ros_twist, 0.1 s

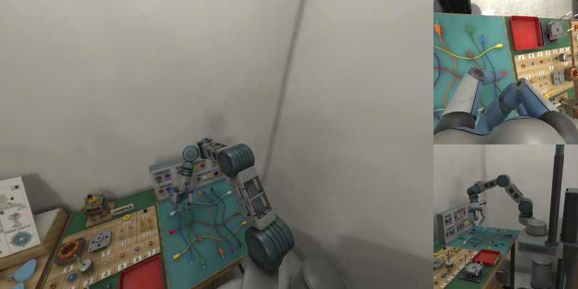R 490 112 166, -31 39 -87, 78 62 0, 21, tips 0 -22 158, -22 0 94, 0 18 157, 18 0 123. Base. Camera 22 126 761, 79 -35 -51, -41 -91 0

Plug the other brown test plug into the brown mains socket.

twist: {linear: {x: -0.021, y: -0.028, z: -0.070}, angular: {x: 0.07, y: 0.06, z: 1.11}}
gripper: {position: 0.021}
thumb: {thumb_x: 0.000, thumb_y: 0.000, thumb_z: 0.000}
index: {index_x: 0.000, index_y: 0.000, index_z: 0.000}
middle: {middle_x: 0.000, middle_y: 0.000, middle_z: 0.000}
ring: {ring_x: 0.000, ring_y: 0.000, ring_z: 0.000}
cmd_vel: {linear: {x: 0.000, y: 0.000}, angular: {z: 0.00}}
